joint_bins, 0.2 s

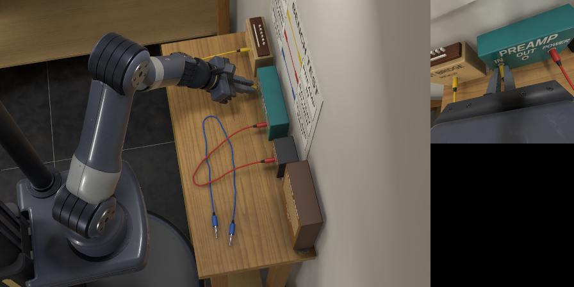R joints -47 42 101 -91 36 -52, 504 288 55, 77 -3 -63, -4 -100 0, 10. Torso joints 512. Camera 276 -509 1538, 7 40 -91, 98 -21 -2

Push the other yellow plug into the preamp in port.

130 129 125 128 126 125 1 128
